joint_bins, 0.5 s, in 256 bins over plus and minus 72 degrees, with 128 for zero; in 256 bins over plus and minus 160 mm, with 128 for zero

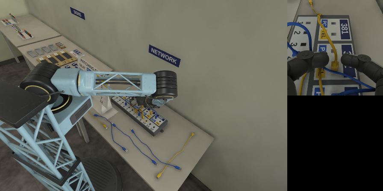R joints 65 87 36 95 21 37 -49, 633 -133 87, 31 80 -51, 93 -37 -3, 19, tips 0 -22 158, 30 119 162, 0 20 160, -30 125 157. Torso joints 771. Base. Camera -250 -558 1050, 68 26 -69, 41 -91 6

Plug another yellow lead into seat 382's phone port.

128 128 128 128 128 128 128 10 128 132 128 128 129 127 128 122 128 128 128 128 128 128 128 128
